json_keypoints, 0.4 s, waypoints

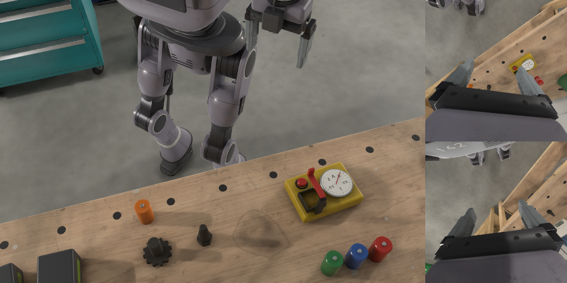R 277 29 365, 0 0 -100, 0 100 0, 94. L 262 398 268, 0 0 -100, 0 100 0, 94. Camera 832 607 814, -49 -32 -82, -50 87 -4
{"right": {"points": [277.4, 29.0, 485.0, 277.5, -27.9, 364.9, 277.4, 86.1, 365.0]}, "left": {"points": [261.8, 398.0, 388.0, 261.9, 455.1, 268.0, 261.8, 341.1, 267.9]}}

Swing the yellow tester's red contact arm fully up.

{"right": {"points": [284.2, 35.0, 485.0, 284.2, -21.8, 365.0, 284.2, 92.2, 365.1]}, "left": {"points": [263.0, 403.4, 378.9, 264.7, 461.1, 259.2, 268.7, 347.1, 258.7]}}
